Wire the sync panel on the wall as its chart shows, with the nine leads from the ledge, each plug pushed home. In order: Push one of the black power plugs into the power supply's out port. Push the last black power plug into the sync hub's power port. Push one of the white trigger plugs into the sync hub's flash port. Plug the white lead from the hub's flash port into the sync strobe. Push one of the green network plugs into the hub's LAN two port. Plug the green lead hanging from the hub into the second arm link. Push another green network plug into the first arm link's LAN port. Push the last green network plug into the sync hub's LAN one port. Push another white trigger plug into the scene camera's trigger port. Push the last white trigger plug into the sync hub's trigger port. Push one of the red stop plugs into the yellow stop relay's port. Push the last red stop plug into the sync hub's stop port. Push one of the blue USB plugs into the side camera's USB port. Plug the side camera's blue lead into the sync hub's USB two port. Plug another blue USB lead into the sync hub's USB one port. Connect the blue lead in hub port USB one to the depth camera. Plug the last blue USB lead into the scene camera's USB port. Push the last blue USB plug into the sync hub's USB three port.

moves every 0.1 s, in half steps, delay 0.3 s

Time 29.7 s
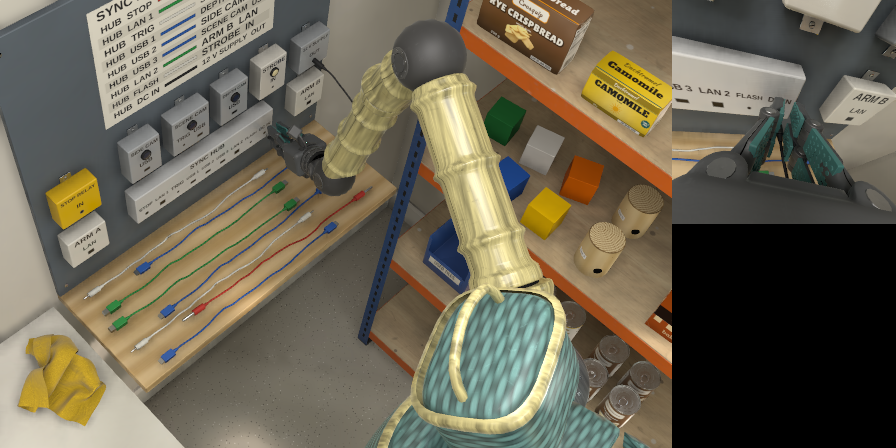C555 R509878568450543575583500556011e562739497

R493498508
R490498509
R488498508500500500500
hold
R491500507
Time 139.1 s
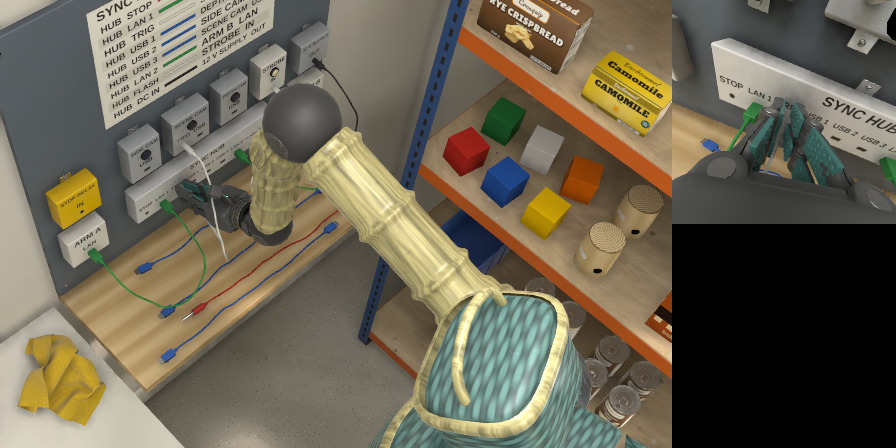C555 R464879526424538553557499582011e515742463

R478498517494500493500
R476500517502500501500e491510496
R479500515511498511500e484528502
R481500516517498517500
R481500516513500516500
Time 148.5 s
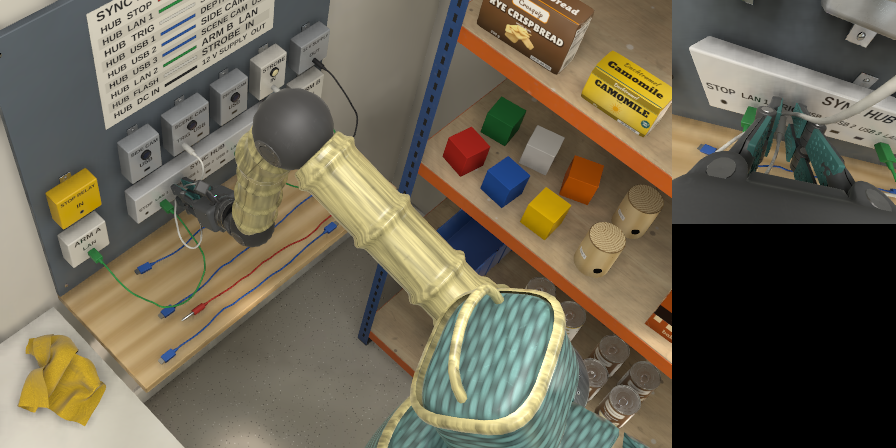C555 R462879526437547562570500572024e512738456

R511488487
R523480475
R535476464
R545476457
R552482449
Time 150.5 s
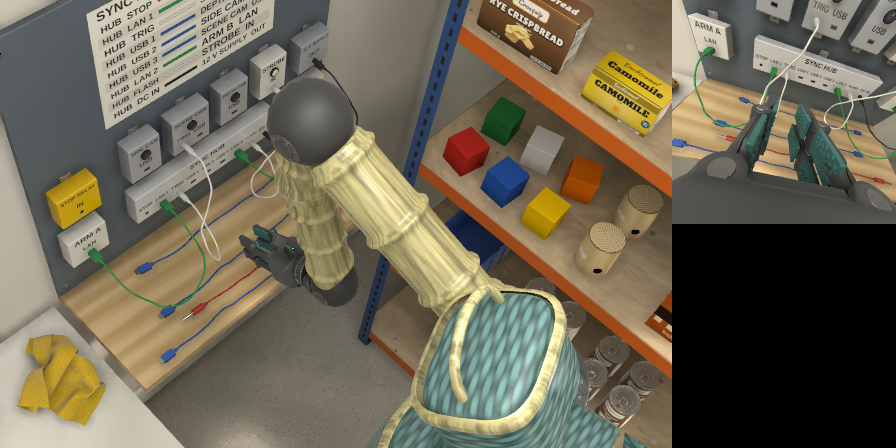C555 R501866489436546562570500572024e517721445

R496502499501494498500
R493506497501488498500
R486514497498478499500
R480524496498470499500
R477532498499464497500
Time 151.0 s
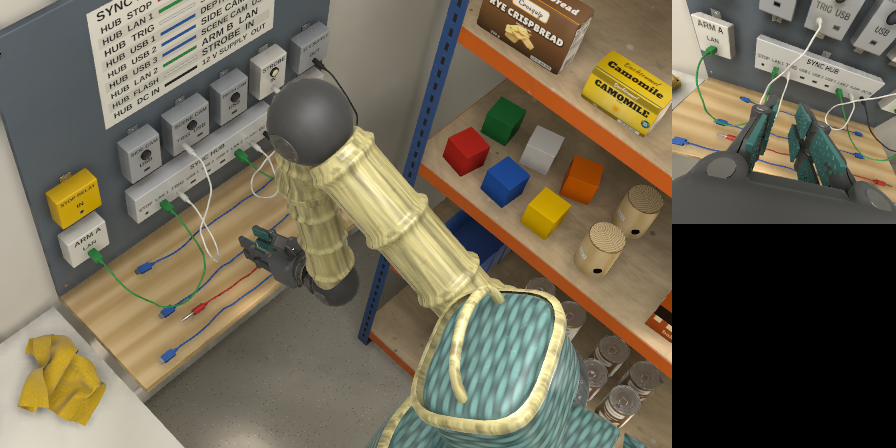C555 R501866488435547560567499574024e517721445

R476540495499462497500e491540533
R475546492499462497500e488546532
R477552489499462497500e486552531
R479556488497462497500e486556531
R479560488497462497500e483560528
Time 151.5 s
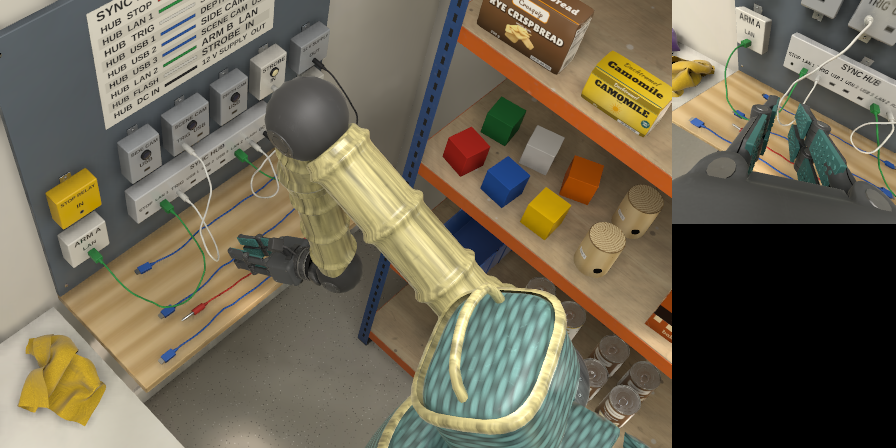C555 R495874487421549538543499590024e516728452

R477562487499462497500
R475562486499462497500
R472560489500462496500
R467558491501462496500
R462554494501464496500
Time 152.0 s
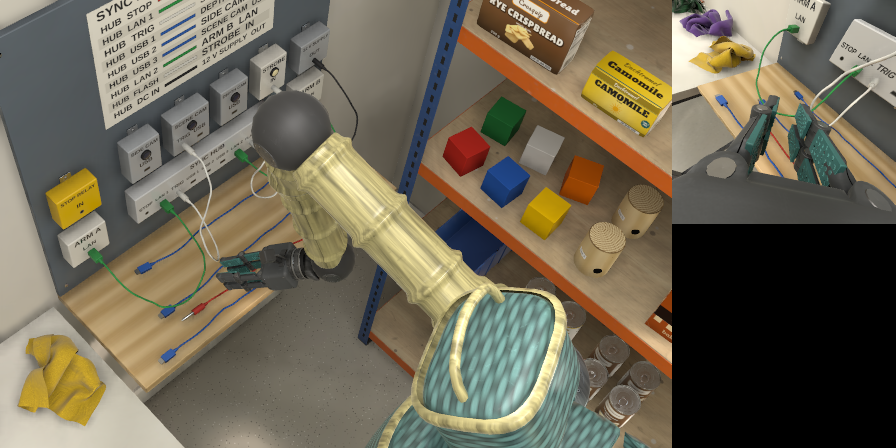C555 R489890484414551507509500600024e512744460

R462548498500468496500
R468534500500478496500
R478520500501488496500
hold
R498500499500498500500
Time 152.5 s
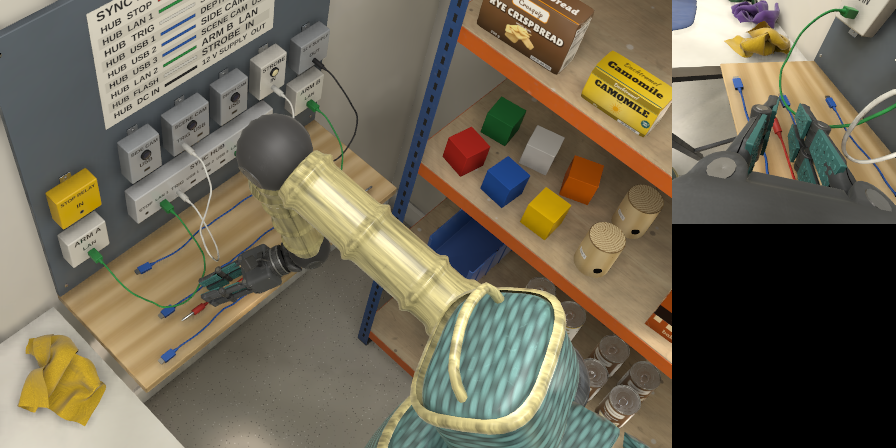C555 R480904483417553482478500598024e506759462

R500500500
hold
hold
hold
hold
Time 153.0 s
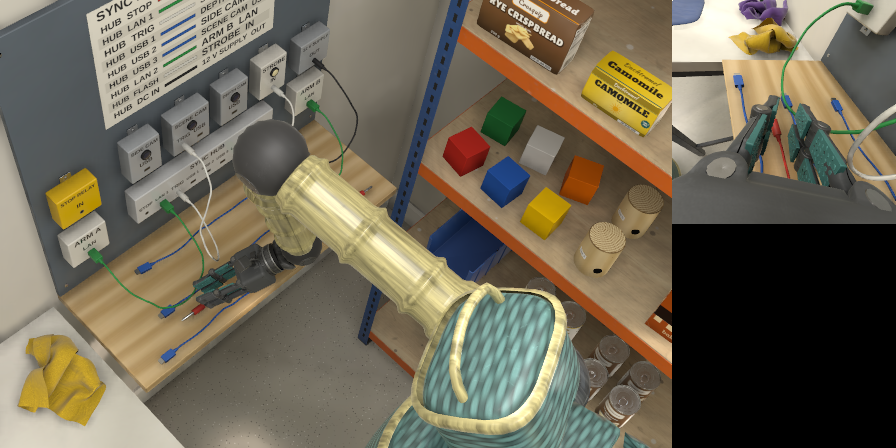C555 R477907483420555477472500596024e505762461

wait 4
R500502500500492500500
R500506500499484502500
R497510501496474505500
R495512502495468507500e498540512
R493512502495464509500
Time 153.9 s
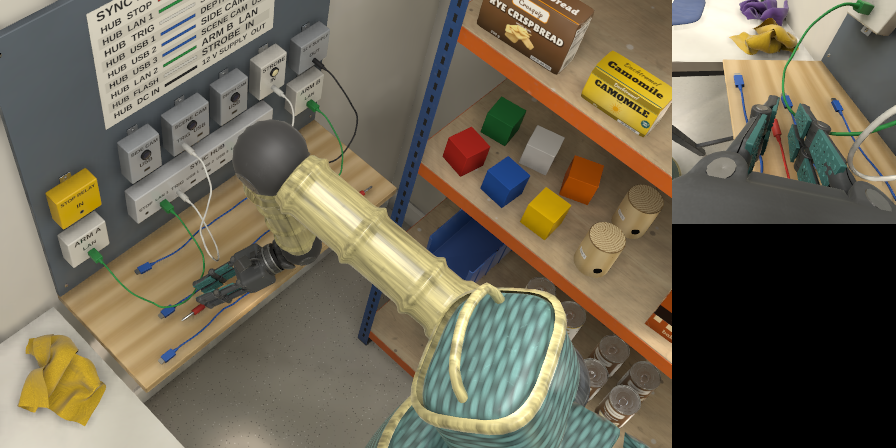C555 R477907483420555476472500596024e505762461

R494512500495462509500
R496512500497466507500
R496514500497472507500
R496518499498482506500
R496522499499492502500
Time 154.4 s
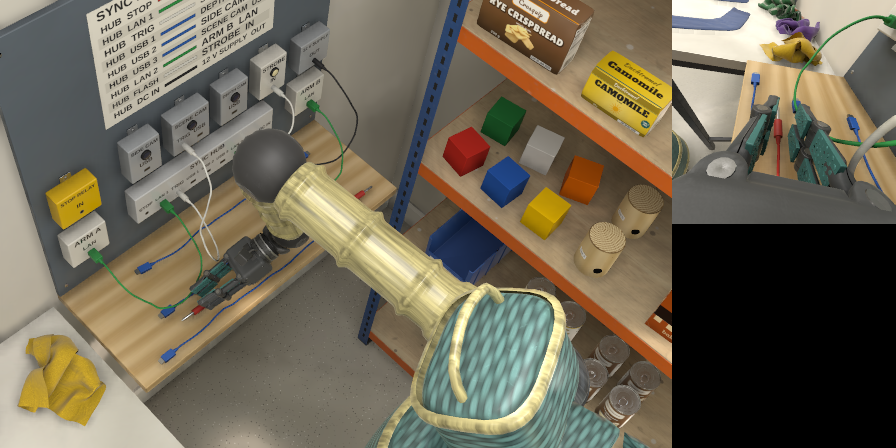C555 R476910483428548450444501583024e505772465

R499518497
R499512497
R498506499500500500500
R500504500500500500497
R500504500500500500508
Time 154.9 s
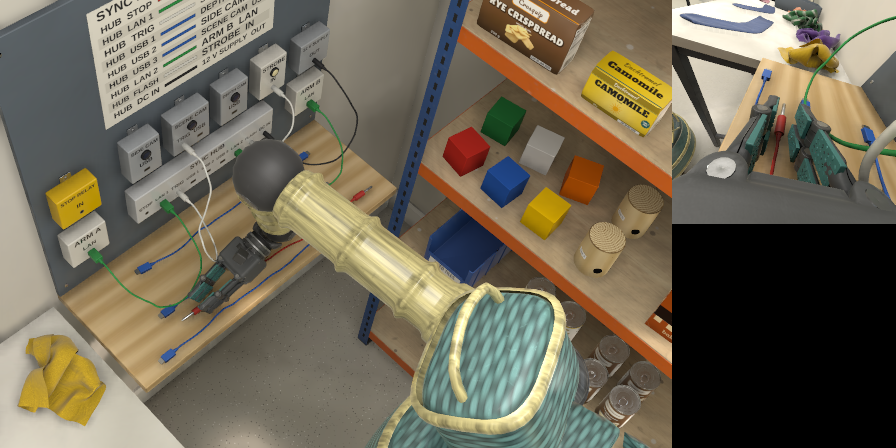C555 R475915483435545439432500573024e505780467

R498504499501500498490
R498504499501500498490
R501504498500500500482
hold
hold
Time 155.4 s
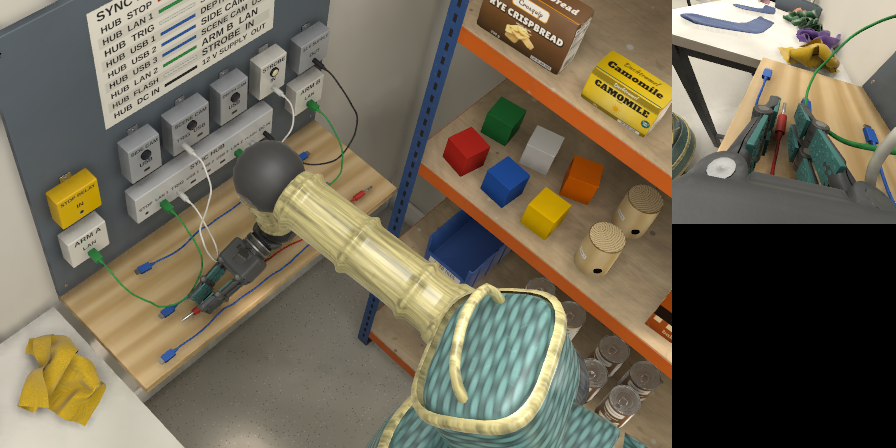C555 R475915483435545439432500573018e505781467

hold
hold
hold
R501494498
R504482495501502498500
R507458488502510501500
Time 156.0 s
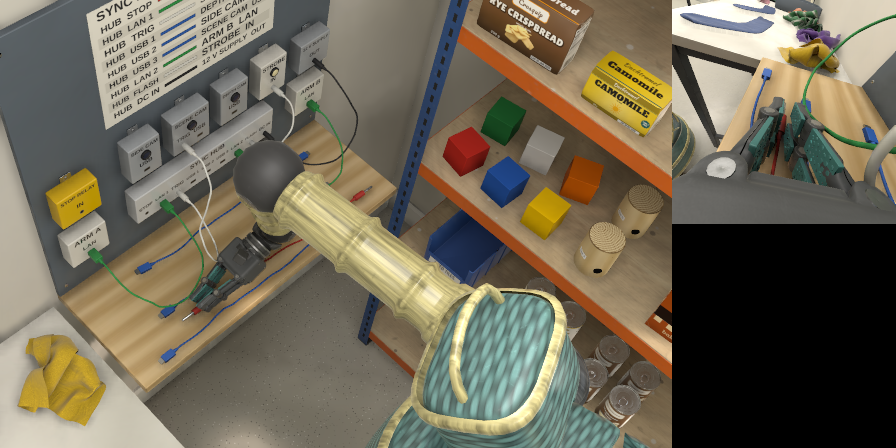C555 R475915483435544439432500573012e505781467

R512436481500516504500
R513420471498524506500
R509414465497530507500
R501410464499534508500
R492408467501534509500
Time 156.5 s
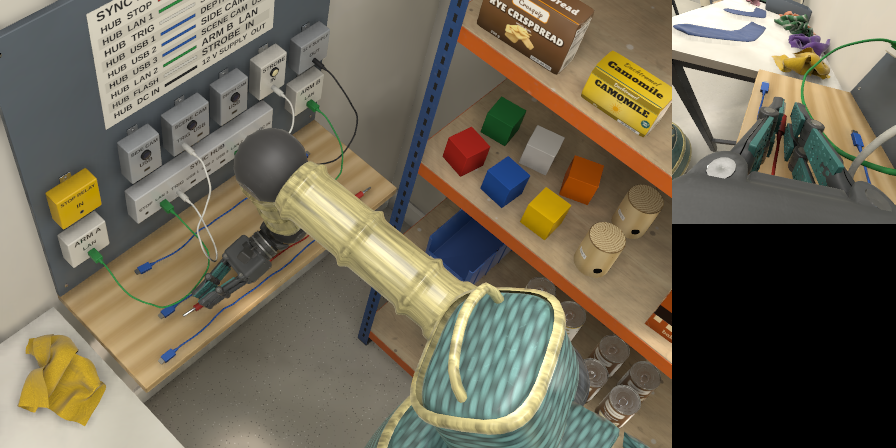C555 R476907481430544444437499578012e505772465

R482406469501534509500e516406463
R472406472499536508500e514408454
R465408475500536506500
R459410480500536504500
R453410484500536504500
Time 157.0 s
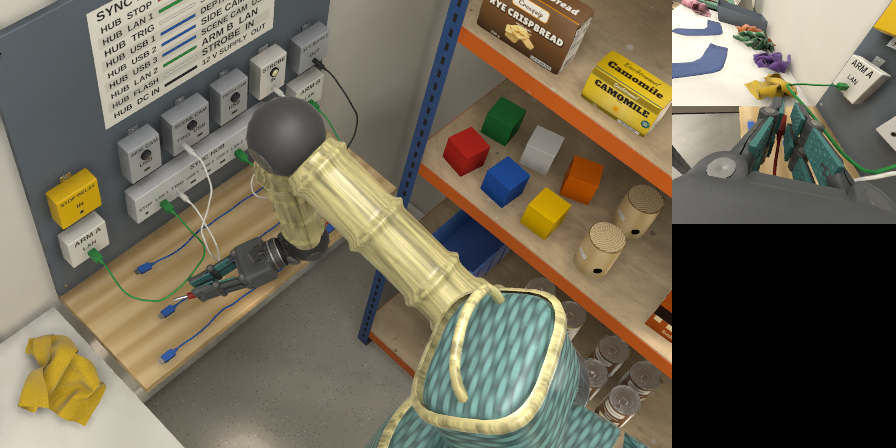C555 R475880471412538472467495594012e510746459

R448412484501536503500
R444414489501538503500e542412448
R439418491501538503500e547418456
R436422499500536500500e549426463
R431428501499536497500e533438444
